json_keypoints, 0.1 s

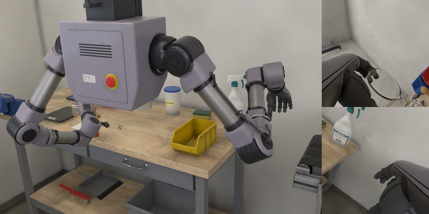R 487 -386 210, 0 0 -100, 100 0 0, 96, tips 15 -12 123, 26 105 124, 5 106 125, -16 106 122, -40 102 103. L 312 470 161, 48 77 -42, -39 -24 -89, 63, tips 15 -8 124, 24 -85 125, 5 -86 125, -14 -84 121, -35 -80 109. Base. Camera -822 -680 718, 80 50 -34, 52 -85 -4
{"right": {"points": [486.5, -386.1, 330.3, 428.5, -386.1, 210.3, 544.5, -386.2, 210.3], "thumb": [15.0, -12.0, 123.1], "index": [25.9, 105.4, 124.4], "middle": [5.0, 106.3, 125.3], "ring": [-16.1, 106.2, 121.7], "little": [-39.7, 102.0, 103.2]}, "left": {"points": [253.8, 377.7, 211.3, 295.7, 460.4, 124.6, 327.9, 479.9, 198.2], "thumb": [15.4, -7.7, 124.4], "index": [23.9, -84.7, 125.3], "middle": [5.0, -85.9, 125.1], "ring": [-14.1, -83.6, 121.2], "little": [-34.9, -79.8, 109.3]}, "base": [0.0, 0.0, 0.000]}

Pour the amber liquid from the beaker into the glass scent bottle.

{"right": {"points": [486.3, -386.0, 330.5, 428.3, -386.1, 210.5, 544.3, -386.1, 210.5]}, "left": {"points": [254.9, 377.7, 210.8, 299.3, 462.8, 131.2, 326.0, 478.3, 191.7], "thumb": [17.8, -44.8, 117.3], "index": [23.0, -66.4, 123.5], "middle": [5.0, -72.4, 123.1], "ring": [-14.1, -78.0, 120.5], "little": [-35.3, -79.6, 109.3]}, "base": [0.2, 0.1, 0.000]}
